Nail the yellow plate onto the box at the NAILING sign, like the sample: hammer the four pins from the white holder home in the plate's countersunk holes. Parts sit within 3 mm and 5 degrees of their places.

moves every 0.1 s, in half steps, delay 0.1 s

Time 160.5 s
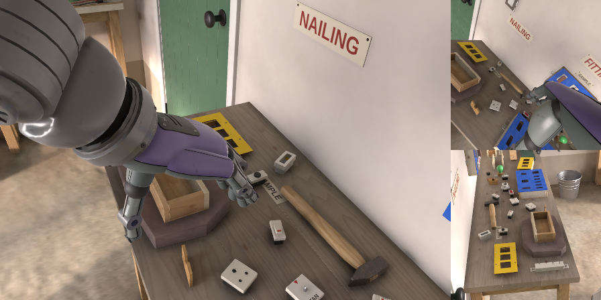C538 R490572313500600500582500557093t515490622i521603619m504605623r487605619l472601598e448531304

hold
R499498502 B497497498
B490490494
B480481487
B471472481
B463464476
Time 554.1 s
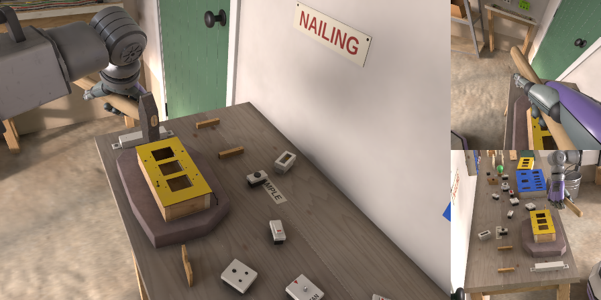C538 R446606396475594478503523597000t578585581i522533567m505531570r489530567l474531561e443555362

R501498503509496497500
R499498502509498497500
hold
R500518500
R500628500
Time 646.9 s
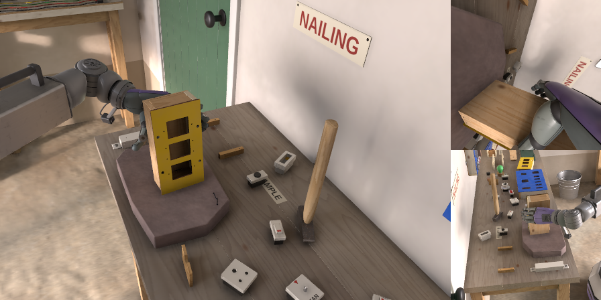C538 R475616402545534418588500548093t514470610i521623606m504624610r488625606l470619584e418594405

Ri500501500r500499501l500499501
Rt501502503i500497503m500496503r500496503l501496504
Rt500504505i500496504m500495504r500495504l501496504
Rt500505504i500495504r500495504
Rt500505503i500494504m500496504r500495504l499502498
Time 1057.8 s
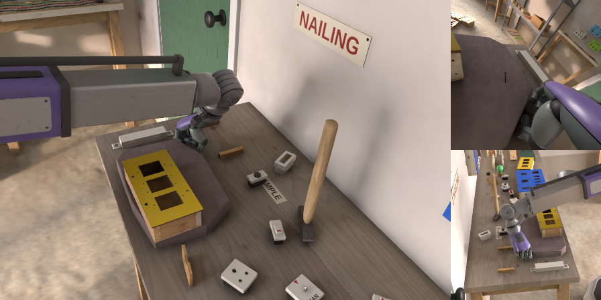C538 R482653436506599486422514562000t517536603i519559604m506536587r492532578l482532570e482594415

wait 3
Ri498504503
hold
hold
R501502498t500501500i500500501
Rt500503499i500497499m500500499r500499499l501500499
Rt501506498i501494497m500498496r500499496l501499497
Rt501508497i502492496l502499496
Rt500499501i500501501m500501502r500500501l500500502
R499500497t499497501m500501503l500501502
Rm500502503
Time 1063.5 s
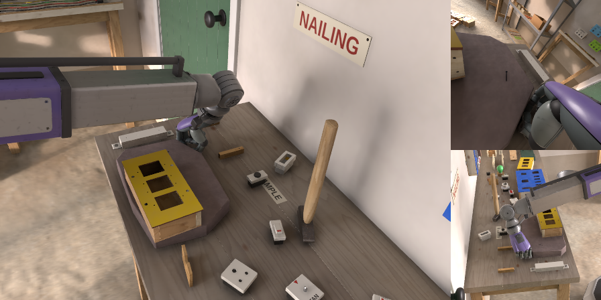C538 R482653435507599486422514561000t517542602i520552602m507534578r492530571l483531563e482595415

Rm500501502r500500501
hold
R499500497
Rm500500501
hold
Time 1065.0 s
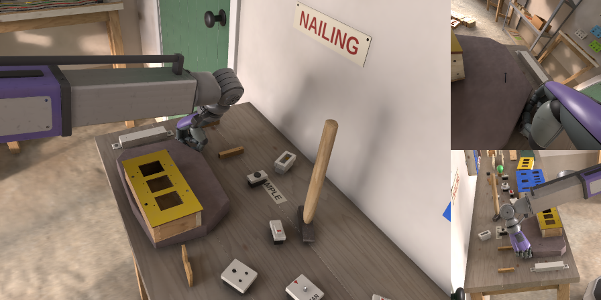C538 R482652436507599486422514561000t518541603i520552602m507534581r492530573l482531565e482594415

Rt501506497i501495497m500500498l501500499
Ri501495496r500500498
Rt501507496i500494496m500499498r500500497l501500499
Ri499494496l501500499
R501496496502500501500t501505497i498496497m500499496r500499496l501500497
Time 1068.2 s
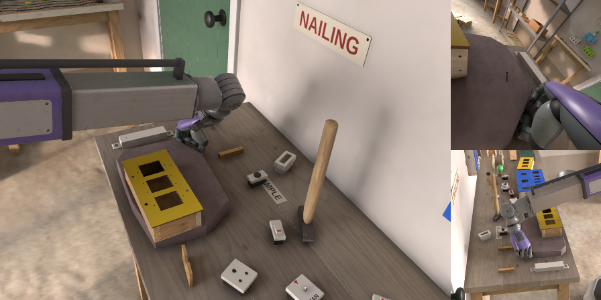C538 R482652436505600492422508562000t517536604i519561604m506536587r491532579l482533570e483595412

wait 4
Ri499501502
R499502497
hold
Ri499502502
hold
hold
hold
Ri499503503
hold
hold
Rt501501500i500501501
Rt501503498i501498499m500500499r500499498l500500499
Rt501507496i501495497m500498496r500499496l501499497
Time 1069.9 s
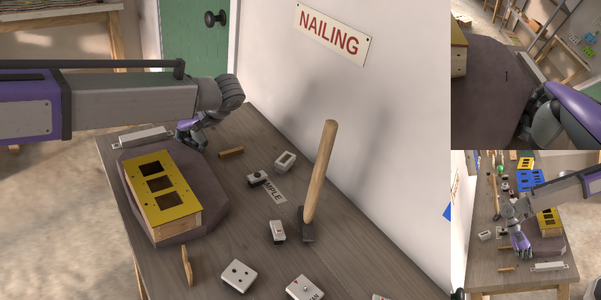C538 R482653436504600492422508562000t518536604i519560604m506536587r491532579l482533570e483595412

Rt501509495i501493496l501499496
Ri501494497m500498496r500499496l502499496
Rt499497503i499503503m500501503r500501502l500501502
R499500497t499495503i499504503m500501503l500501502
R499502497
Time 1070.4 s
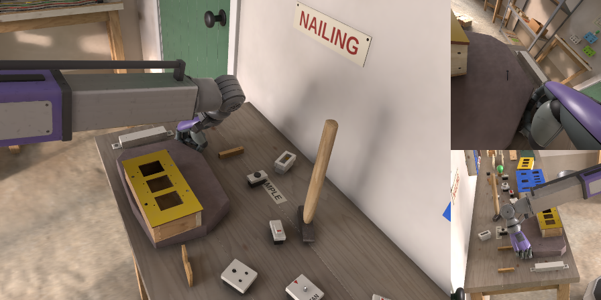C538 R482653436505600492422508562000t518541602i520555602m506535584r491531576l483532567e483596412

R499504497t500498501i499504502m500501502r500500501l500500502
Rt500498501l500500503
Rt500498502i499505503m500501501l500500502
hold
Ri499505504
Rt500497502i499506504
Rt500497503i498506505
hold
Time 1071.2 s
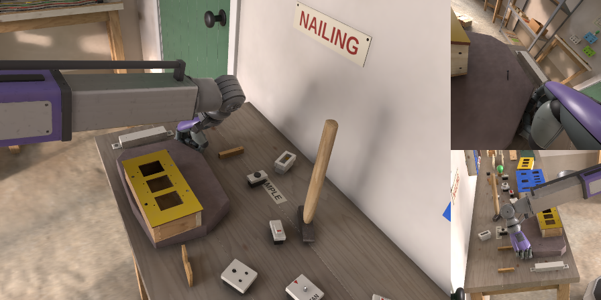C538 R482653436505600492422508562000t517539603i520556602m507536587r491532579l482532570e483596412

Rt500497503i498506505
Rt500499502i499502503
Rt500504501i500497501
R500504500t500504500i500497500
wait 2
Ri500499500
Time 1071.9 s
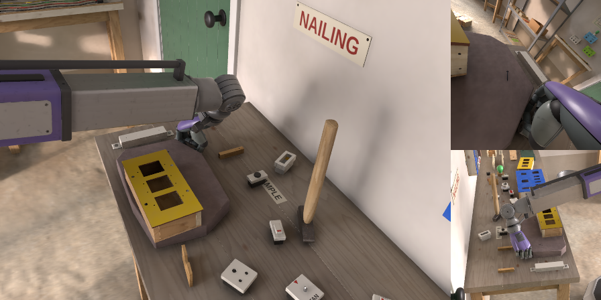C538 R482653436505600492422508562000t517541603i520554603m507536587r491532579l482532570e483596412

Rt500502501
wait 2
Rt500498500
R498502499t501500499i501497498m500500498r500499497l500500499
Rt501503497i501495496m500498496r500499496l501499497
R499502497t501505497i501494496m500498496r500499496l501499496
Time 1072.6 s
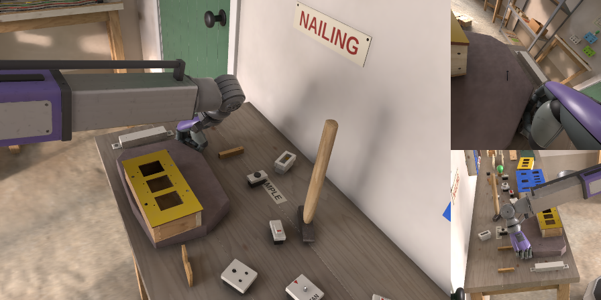C538 R482653436505600492422508562000t517541603i520553602m507536586r491531578l482532569e483596412

R499502497i501495497m500498496r500499496l502499496
Rm500498496r500499496l502500496
R499502497t500502500i500498499m500498496r500499496l501499496
Rm500499496r500499496l500500497
Ri500498499r500499496
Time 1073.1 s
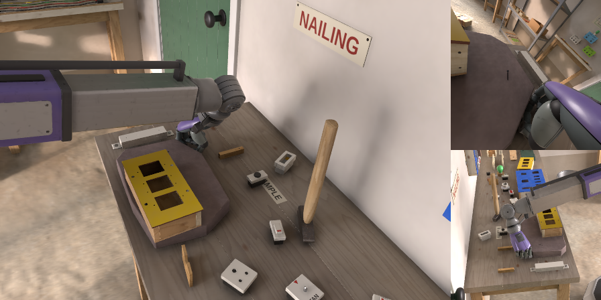C538 R482653436505600492422508562000t517542602i520552601m507533580r492530572l484530563e483596412

Rt501502500m500500498l500501500
R501504498r500500497
hold
R499502497m500501499
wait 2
R500502500
R502502501
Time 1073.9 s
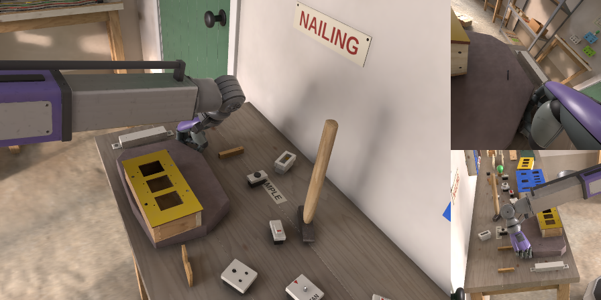C538 R482653436505600492422508562000t517542602i520552601m507534576r492529569l483531561e483596412

R504502505
R507502507
R508502510
R509502511
R509502511
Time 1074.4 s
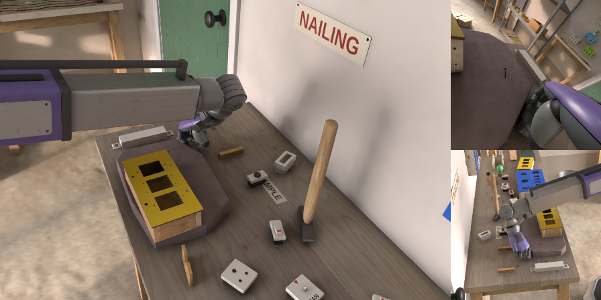C538 R483653437505600492422508562000t518542602i520552601m507534576r492529569l483531561e484596413

R511502509
R509502508
R508500510
R509500511
R509502511
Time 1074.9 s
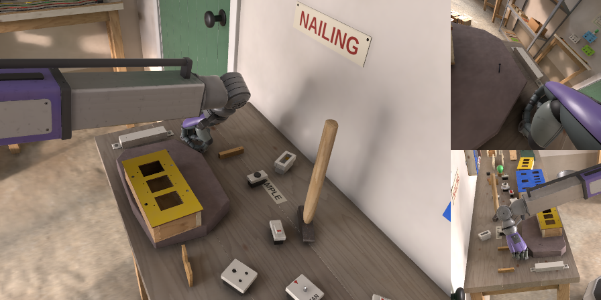C538 R485653440505600492422508562000t518542602i520552601m507534576r492529569l483531561e487596416

R509502508
R508500510
R509500511
R509502511
R507500507
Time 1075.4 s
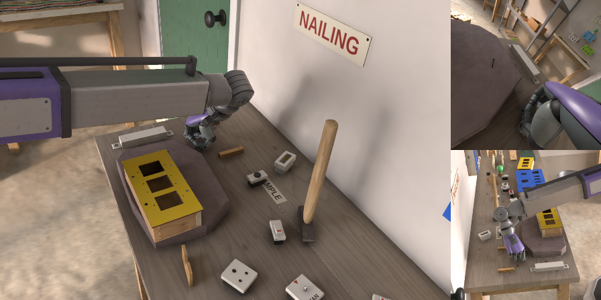C538 R487653443505600492422508562000t518542602i520552601m507534576r492529569l483531561e489596418

hold
hold
hold
R501498498t499501500m500500502r500501500l500500503
Rm500500503r500501501l500500504
R501498498498498499500m500500504r500501502
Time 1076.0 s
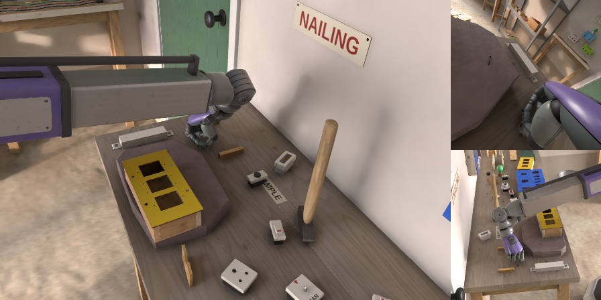C538 R488653444505600492422508562000t518542602i520552601m507534577r492529570l483531561e490596419

Rt499502500m500501503l500500503
R498498499500500500500
Rt500502499
hold
Rt501503498i501496498
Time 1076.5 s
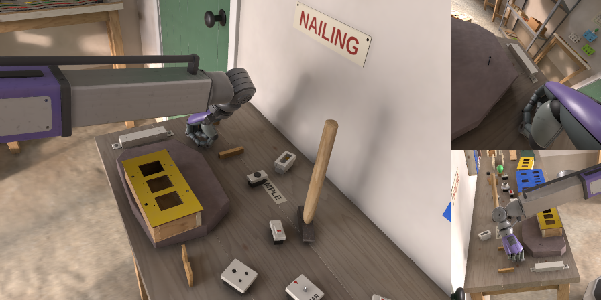C538 R488653444505600492422509561000t517542603i520552602m507534581r492530572l482531565e489596420

Rt501504498
Rt501505497i501495497m500500499r500499499l501501500
Rt501506497r500499498
R501496498t501505498m500499498
R501492498t501503499i501497498m500499499
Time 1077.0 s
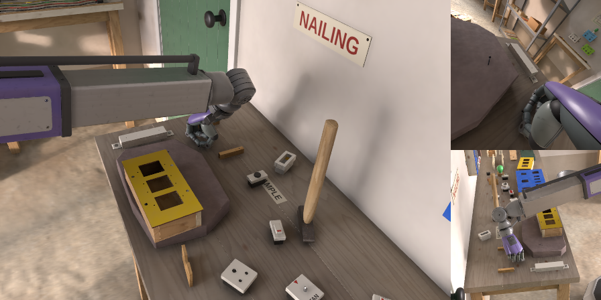C538 R488653444505600492422509561000t517542603i520552602m507534580r492530572l483531564e490596420

R499490497m500500501r499500500l500500501
R499488497
R499490497t501504498i500496498
Rt501505497i500496497m499500500r500500499
Rt501506497i500495497m500500499r500500498l501500500
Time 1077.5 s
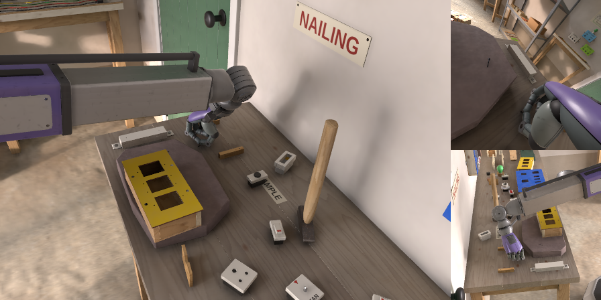C538 R489651444505600492422509561000t517541603i521552602m507534580r491530572l482531564e490594420

hold
Rt501507496i500494496m500500498r500500498
Rt502508496i501494496r500500497l501500499
Rt501506497i500495497m500499496r500499496l501500497
Rt501501500i499500500m500499496r500499496l501500496
R498496499t501500499i500500499r500500496l501500498
